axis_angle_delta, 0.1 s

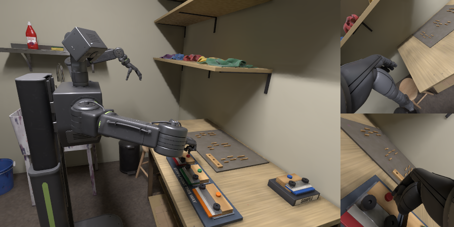R 545 -134 68, 14 1 -99, 99 4 14, 0, tips 17 37 68, 14 40 105, 5 36 63, -9 34 56, -18 32 51. L 378 449 372, 0 0 -100, -100 0 0, 81, tips 13 10 103, 18 -89 104, 3 -90 105, -11 -90 102, -24 -88 86. Base. Camera 95 -868 559, 39 87 -31, 92 -39 6

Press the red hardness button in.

right position: 0.0 0.0 -1.0; thumb: 0.0 0.0 0.0; index: 0.0 0.0 0.0; middle: 0.0 0.0 0.0; ring: 0.0 0.0 0.0; little: 0.0 0.0 0.1
left position: 0.0 0.0 0.0; rotation: -0.14 0.99 0.10 0.1
base: 0.0 0.0 0.0
